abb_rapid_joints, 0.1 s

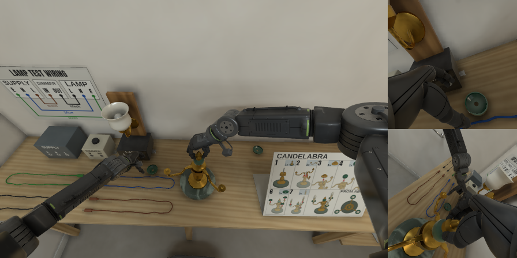R joints 85 27 -111 94 102 -35 -31, 468 4 1042, -1 -3 -100, 4 100 -3, 19, tips 12 23 104, 19 53 105, 5 55 104, -8 33 52, -18 33 47. L joints 15 44 -42 86 22 -36 63, 513 267 882, 8 -30 -95, -96 -27 1, 70, tips 12 2 105, 20 -80 105, 5 -80 106, -8 -34 55, -18 -32 50. Torso joints 916. Base. Head 3 49. Camera 131 5 1583, 66 3 -75, 5 -100 0
T_ROB_R: MoveAbsJ [84.6,27.4,-110.8,93.9,102.1,-35.1,-31.0], vmax, fine, tool0;
T_ROB_R: g_MoveTo 18.9;
T_ROB_R: Set_thumb [11.8,22.5,103.9];
T_ROB_R: Set_index [19.4,53.3,104.8];
T_ROB_R: Set_middle [5.2,54.6,104.5];
T_ROB_R: Set_ring [-7.9,33.4,52.0];
T_ROB_R: Set_little [-17.5,33.0,47.3];
T_ROB_L: MoveAbsJ [14.8,44.2,-42.1,86.4,22.0,-36.0,63.4], vmax, fine, tool0;
T_ROB_L: g_MoveTo 69.5;
T_ROB_L: Set_thumb [12.3,1.9,104.7];
T_ROB_L: Set_index [20.2,-80.1,105.4];
T_ROB_L: Set_middle [5.1,-80.3,105.7];
T_ROB_L: Set_ring [-8.4,-33.9,55.2];
T_ROB_L: Set_little [-18.2,-32.4,50.1];
Set_torso [915.5];
Set_base [0.0,0.0,0.0];
Set_head [2.9,48.7];

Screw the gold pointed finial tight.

T_ROB_R: MoveAbsJ [85.7,29.5,-113.6,103.5,65.0,-32.0,25.2], vmax, fine, tool0;
T_ROB_R: g_MoveTo 3.3;
T_ROB_R: Set_thumb [16.5,54.6,89.4];
T_ROB_R: Set_index [17.3,38.7,99.0];
T_ROB_R: Set_middle [4.6,39.1,97.2];
T_ROB_R: Set_ring [-7.9,33.5,51.1];
T_ROB_R: Set_little [-17.4,33.0,46.5];
T_ROB_L: MoveAbsJ [15.0,44.1,-42.2,86.2,22.0,-36.0,63.3], vmax, fine, tool0;
T_ROB_L: g_MoveTo 69.3;
T_ROB_L: Set_thumb [12.4,1.9,104.7];
T_ROB_L: Set_index [20.2,-80.2,105.4];
T_ROB_L: Set_middle [5.1,-80.4,105.7];
T_ROB_L: Set_ring [-8.4,-33.9,54.5];
T_ROB_L: Set_little [-17.9,-32.5,49.4];
Set_head [2.8,48.7];
